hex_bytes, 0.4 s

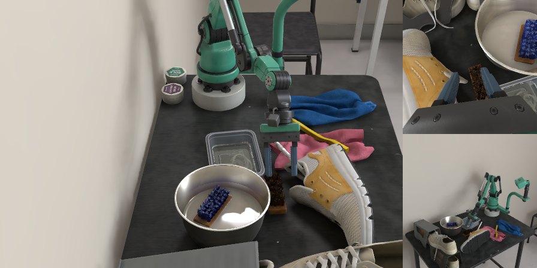R 125 730 821, 0 82 -57, -99 6 8, 39. Camera 1572, -3 61 79, 100 5 0

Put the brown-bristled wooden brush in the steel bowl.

7A387293A8216DF8027CA
